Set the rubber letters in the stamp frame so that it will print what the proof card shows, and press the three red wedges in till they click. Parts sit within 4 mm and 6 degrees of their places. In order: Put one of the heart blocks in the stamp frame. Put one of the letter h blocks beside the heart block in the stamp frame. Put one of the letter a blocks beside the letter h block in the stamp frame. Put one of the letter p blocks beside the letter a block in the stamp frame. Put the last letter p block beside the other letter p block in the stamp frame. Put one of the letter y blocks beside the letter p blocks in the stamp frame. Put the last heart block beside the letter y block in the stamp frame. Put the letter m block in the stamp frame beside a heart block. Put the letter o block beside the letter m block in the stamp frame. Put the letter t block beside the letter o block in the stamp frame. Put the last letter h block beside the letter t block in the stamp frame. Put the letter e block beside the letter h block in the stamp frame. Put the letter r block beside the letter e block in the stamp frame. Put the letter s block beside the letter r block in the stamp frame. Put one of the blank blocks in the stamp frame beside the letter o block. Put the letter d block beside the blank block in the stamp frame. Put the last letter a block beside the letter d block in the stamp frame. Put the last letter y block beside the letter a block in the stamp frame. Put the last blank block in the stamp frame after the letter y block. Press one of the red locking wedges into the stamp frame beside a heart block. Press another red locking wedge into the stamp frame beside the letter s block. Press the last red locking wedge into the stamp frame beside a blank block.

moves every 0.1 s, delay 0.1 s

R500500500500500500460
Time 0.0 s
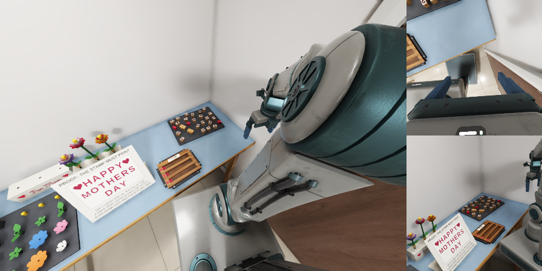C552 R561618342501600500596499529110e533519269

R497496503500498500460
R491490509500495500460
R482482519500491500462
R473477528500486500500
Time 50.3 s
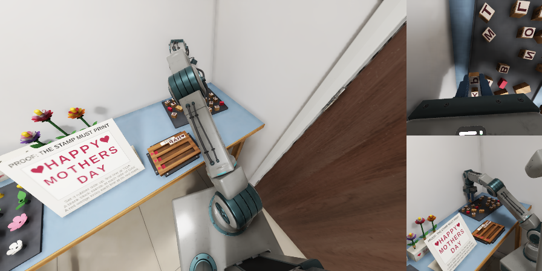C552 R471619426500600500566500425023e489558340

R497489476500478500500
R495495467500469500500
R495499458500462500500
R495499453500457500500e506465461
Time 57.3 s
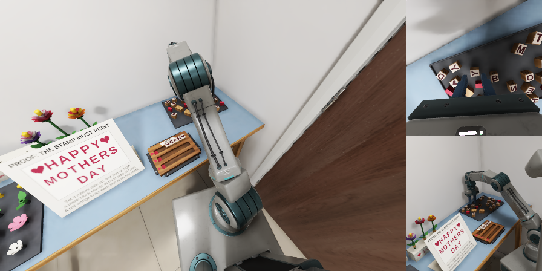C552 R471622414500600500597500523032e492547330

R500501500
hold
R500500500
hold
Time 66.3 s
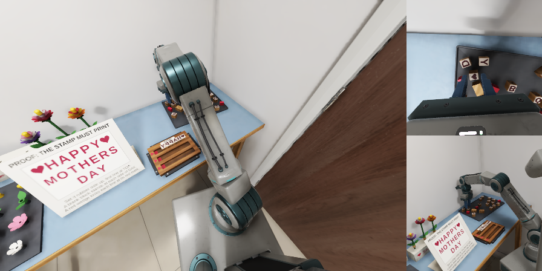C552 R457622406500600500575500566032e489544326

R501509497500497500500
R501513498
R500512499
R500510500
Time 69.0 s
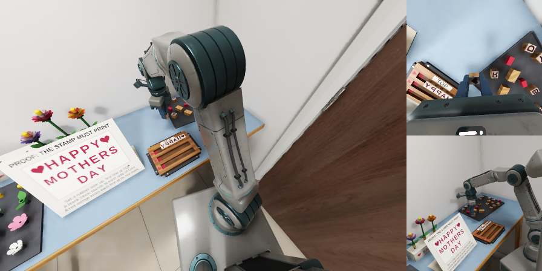C552 R454616362500600501503499600023e506524295

R495499433499464499500
R495500436500466500500
R496501448500473500500
R498504462499480500500
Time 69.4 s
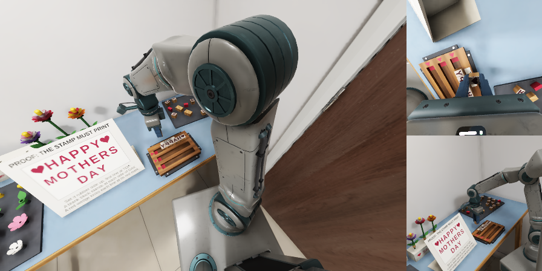C552 R452616336500600501456499590023e514520283

R498509479499489500500
R499513490500495500500
R500514496500498500500
R500512499
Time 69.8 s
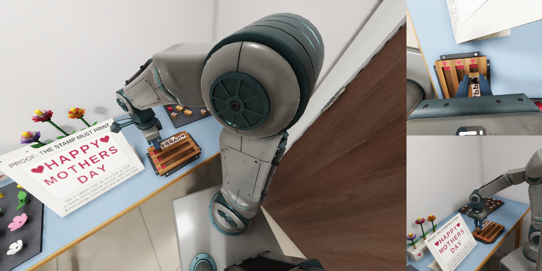C552 R452620328500600500443500582023e515520282

R500509500
R500506501
hold
hold
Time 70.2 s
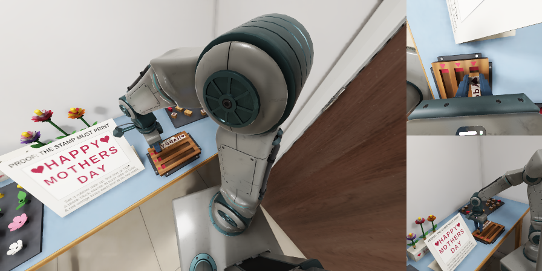C552 R452623327500600500443500582023e513520283

hold
R500502501
R501505501
R501508501
R501509501
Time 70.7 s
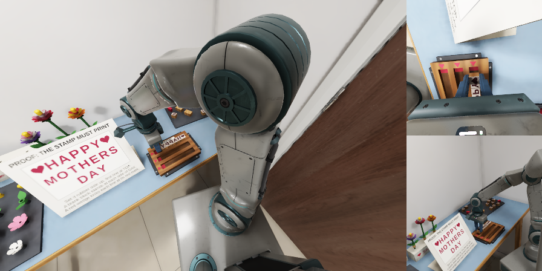C552 R452625328500600500443500582023e513520284

R501508501
R501507501
R501504501
hold
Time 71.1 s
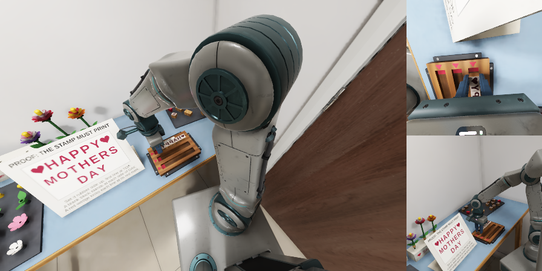C552 R452628328500600500443500582023e512521285

hold
R500500500
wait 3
R500500500500500500510
R500500500500500500509
hold
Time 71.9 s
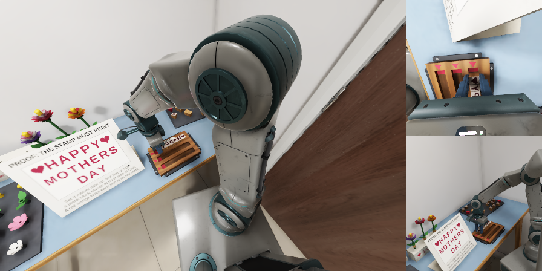C552 R452628328500600500443500582033e512520285

hold
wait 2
R500494500
R501487502
R503480508500502500500
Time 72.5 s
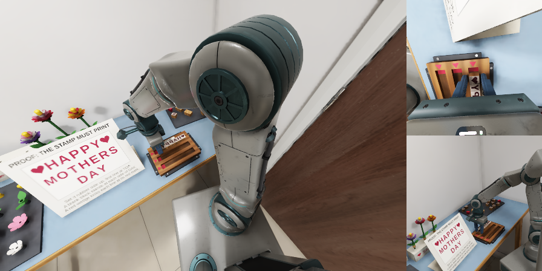C552 R452625328500600500443500582032e513520284

R507477516500504500500
R512481529500506500500
R517489541500508500500
R521497553500510500500
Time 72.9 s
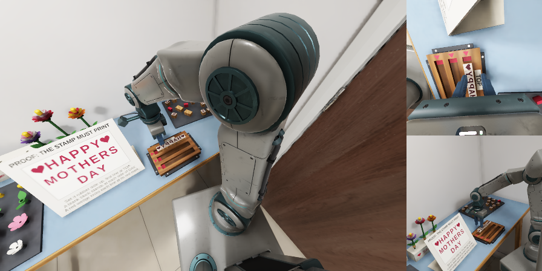C552 R457618339500600500450500586032e514520285

R523499558500511500500
R524500561500512500500
R524500561500512500500
R525500561500512500500
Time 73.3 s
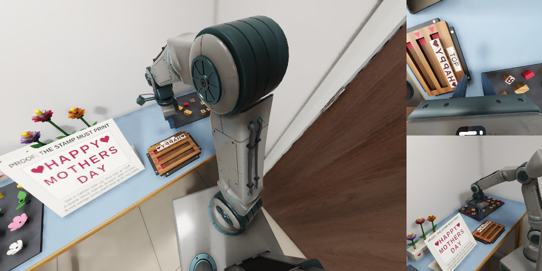C552 R466618363500600499464500593032e510523296

R525500561501512500500
R525500561501512500500
R524501561501512500500
R524500561500512500500
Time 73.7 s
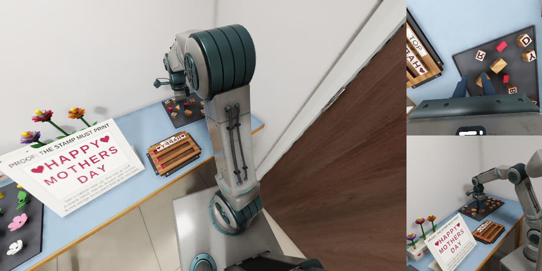C552 R476618387500600500481500598032e506529310

R524500561500512500500
R525500561501512500500
R524501561501512500500
R524501559501511500500
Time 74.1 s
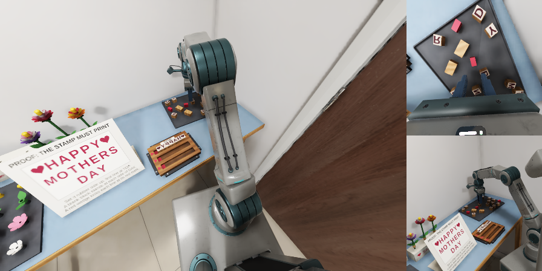C552 R486618412500600500497500600032e505540328

R523501556500511500500
R519504545500509500500
R513507534501507500500
R507509519
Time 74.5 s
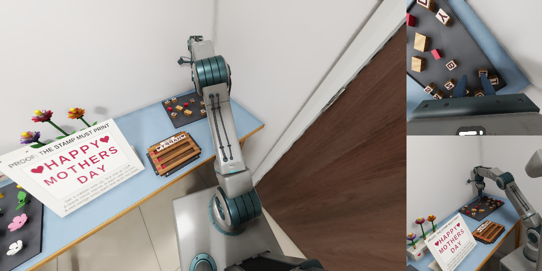C552 R494619431500600499510501599032e506554344

R503508509501502500500
R501507503e497504502
R500504501e496502501
R500502500
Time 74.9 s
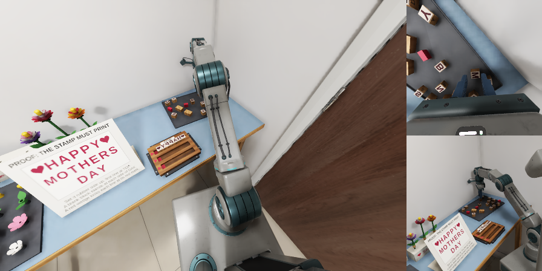C552 R495622433500600500512500599032e506557346

R500501500
hold
hold
R500505501
R500510502
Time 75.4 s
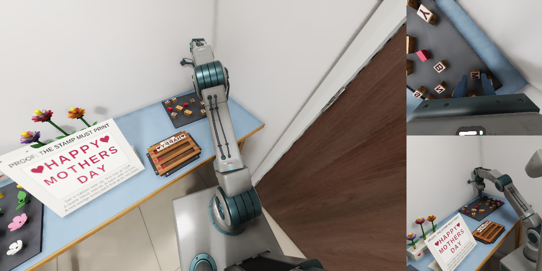C552 R495623433500600500512500599032e506557346

R500514502
R500513500
R500509500
R500506500
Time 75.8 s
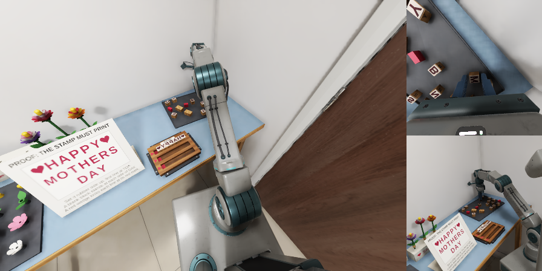C552 R495628434500600500512500599032e505558347

hold
hold
hold
R500500500500500500468
hold
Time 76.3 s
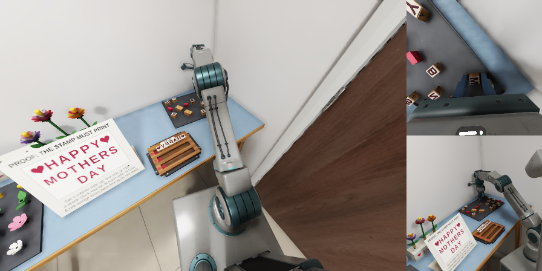C552 R495628434500600500512500599032e505558347

hold
hold
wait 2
R500494500
R500487500
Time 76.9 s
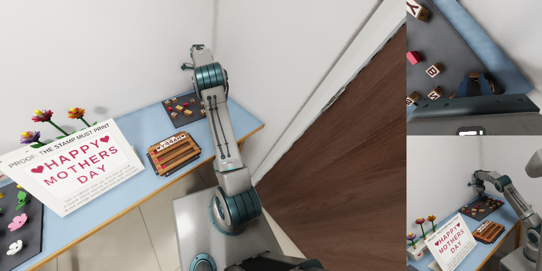C552 R495628434500600500512500599023e505558347

R500478500
R500475499
R499476492500498500500
R498481483500496500500
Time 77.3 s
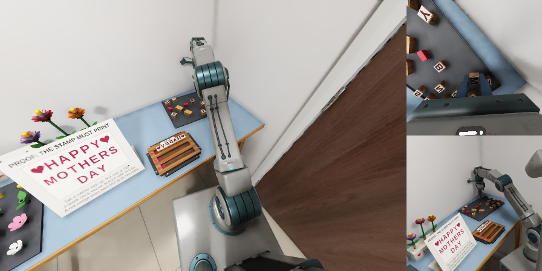C552 R495619433500600500511500599023e506556345

R496488468500493500500
R494495456499491500500
R493498445499489500500
R492499439500487500500
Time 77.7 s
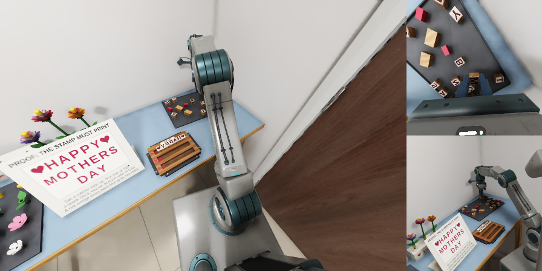C552 R492616417500600500499500600023e507542331

R492499436500486500500
R491500435500486500500
R492500436499487499500
R492500435499487500500
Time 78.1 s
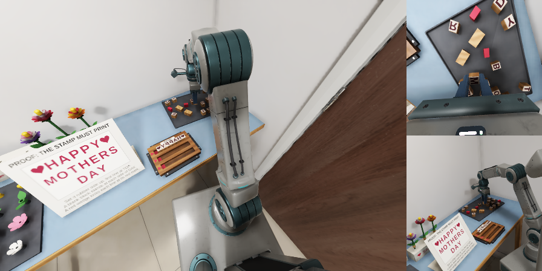C552 R489616391500600501480499598023e511528310

R492499436499486500500
R492500436499487500500
R491499436499487499500
R492500436499487500500
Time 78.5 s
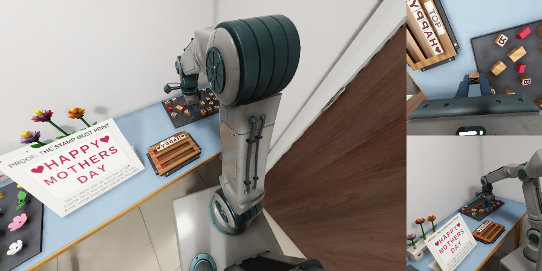C552 R486616365500600500462500593023e517521291

R492499438500486500500
R493500441500487500500
R494501453499490500500
R495504465499493500500
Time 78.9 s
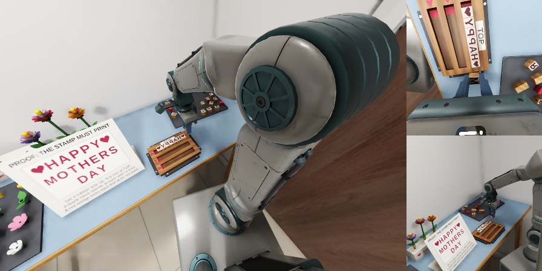C552 R483616342500600501447499584023e526519275

R497508480499496500500
R498512490
R499514498
R500513500
